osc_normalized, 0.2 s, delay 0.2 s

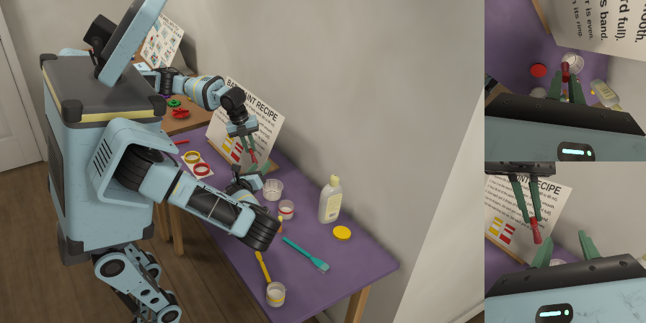R 490 -61 187, 85 52 5, 42 -75 51, 50. L 505 41 194, 21 -24 -95, 82 -49 31, 14. Base. Camera -166 -1075 1127, 39 69 -61, 87 -49 0

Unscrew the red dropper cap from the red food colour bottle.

[0.000, 0.000, 0.000, 0.000, 0.000, 0.000, 0.09, 0.032, -0.052, 0.043, 0.042, -0.152, -0.402, 1.00, 0.000, 0.000, 0.000]
